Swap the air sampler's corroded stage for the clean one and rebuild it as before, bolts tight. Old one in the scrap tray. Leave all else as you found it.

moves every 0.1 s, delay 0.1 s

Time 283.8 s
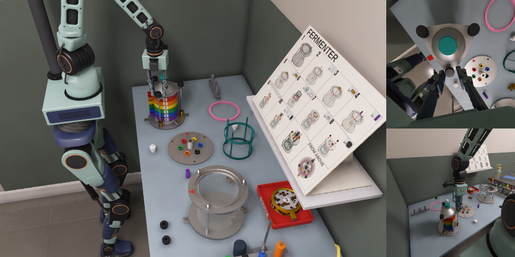C541 R463710555501600500600499502035e410573533

R500500500500440500500
R500500499500441500500
R500501500500441500500e505504485
R500501500499441501500
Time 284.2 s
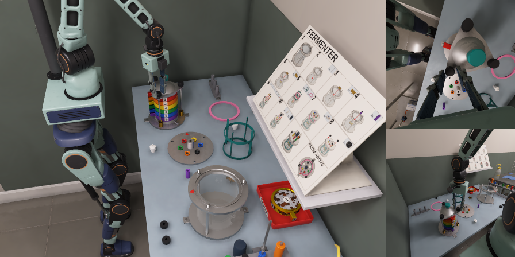C541 R464710555501600500561499579035e411574529

R500500500499440501500e507506478
R500500500500440500500
R499500500500440500500e509509470
R499500500500441501500
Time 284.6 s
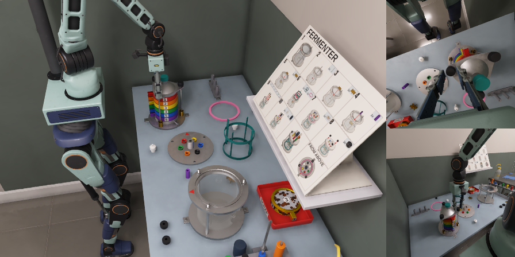C541 R464710555501600500476500597035e414576520

R500501500500441501500
R500501500500441500500
R500500500500441500500e514522463
R500500500500440501500
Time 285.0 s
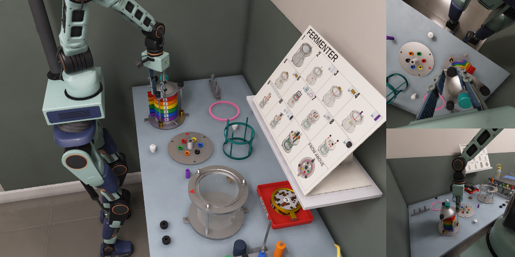C541 R463710555501600500409501542035e419582506

R500500500500441501500
R500501500500441500500
R500501500500441500500e514530471
R500500500500441500500
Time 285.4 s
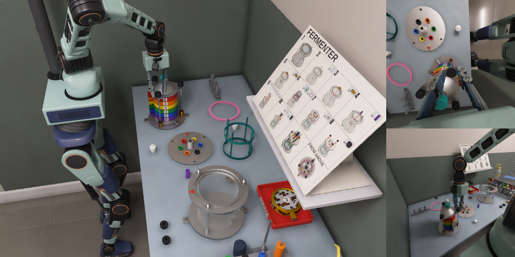C541 R464710555501600500410500456035e426594490

R500500500500443500500
R499500500500448500465
R500501501500467501500
R500501501500490501500
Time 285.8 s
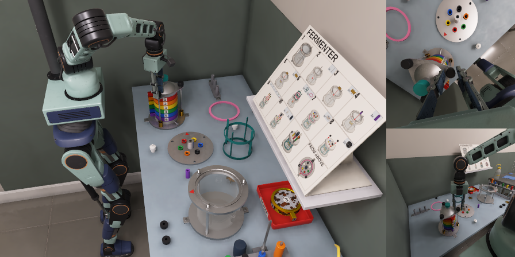C541 R464710555501600500473501404035e431606480

R500500500500521500500e497491506
R499500499499545499500
R500500500499557500500
R500500500500560500500e486471524
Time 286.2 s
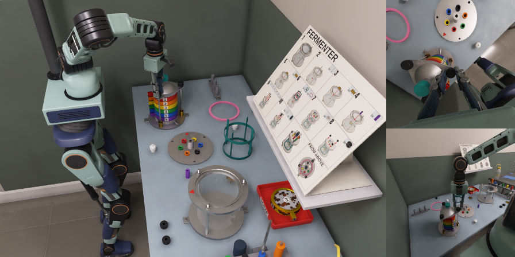C541 R464710555500600500453500412026e430603483

R500500500500559500500
R501500501499559500500
R501499501499559499500e486473533
R502499501499559499500
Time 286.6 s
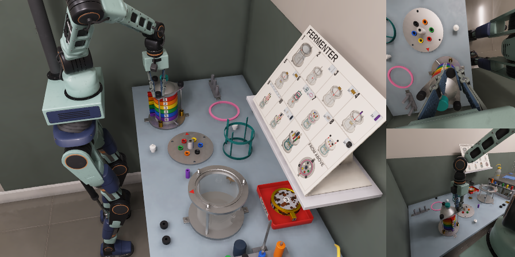C541 R463710555500600500402500482025e424590494

R502499501500560499500
R503499501500560499500
R503499501500559499500
R504499501500559499500e489486533
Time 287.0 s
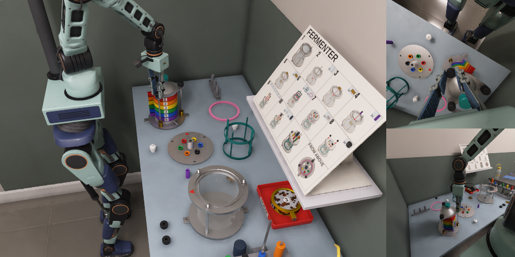C541 R463710555500600500425500566025e418580509

R504499500499560499500e490489530
R504499500499559499500e491491529
R505499499499560499500e492493526
R505499499499560499500e493494523
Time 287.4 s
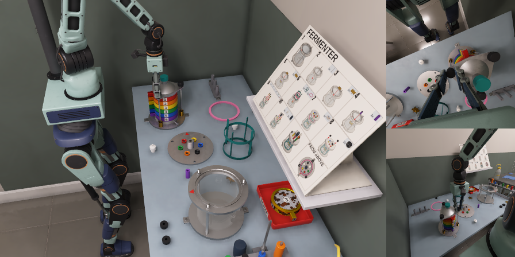C541 R462711556499600501503499600025e414576522

R505499498499560499500e494496519
R505498498499560499500e495497516
R504498498498559499500e496497513
R504498497498559499500
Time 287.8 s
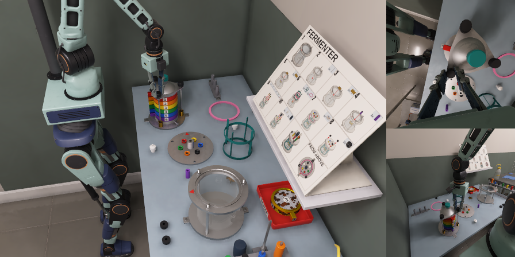C541 R463711556500600501580499560025e412574530

R504498497499559500500
R503498497499559500500
R503498497499558500500
R502498497499554500500
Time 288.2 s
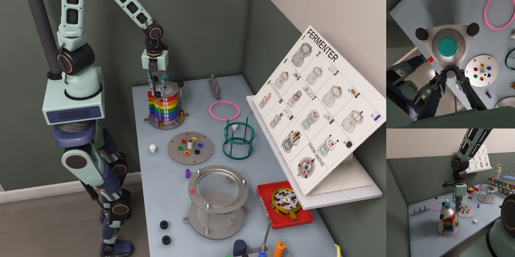C541 R463711556500600501597500475025e411573534

R502498497499533500500
R501498497499512500500
hold
hold
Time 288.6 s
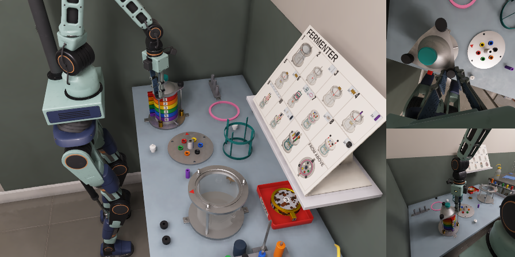C541 R463711556501600501572500430025e410573536

R501498497499498500510
R501498497499493500500
R501498498499475500500
R500500500499455501500e503501493
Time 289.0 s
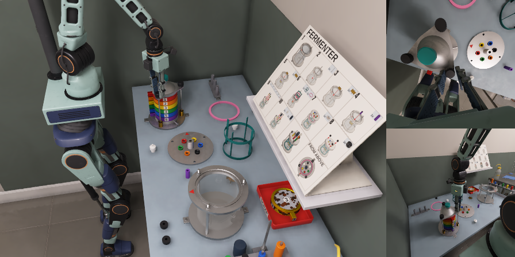C541 R464710555501600500574499433035e410573536

R499501500499445501500
R500501499500442500500
R499500500500441500500
R499500501500441500500e503501490
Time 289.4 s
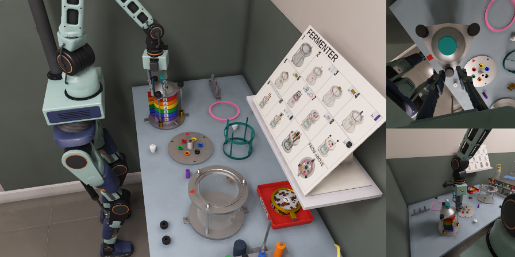C541 R464710555501600500600499503036e411573533

R500500500500440501500
R500500499500440501500
R500500500500441500500e503504485
R499500500500441500500
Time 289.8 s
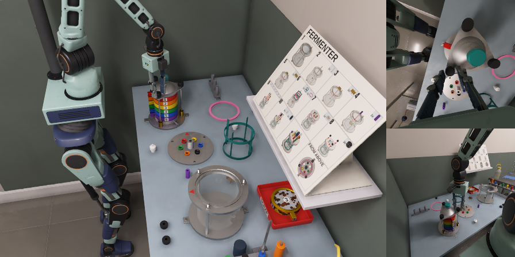C541 R464710555500600500560500580036e412574529

R500500500500441500500
R500501500500441500500e509507475
R500501500500441501500
R500500500500440501500
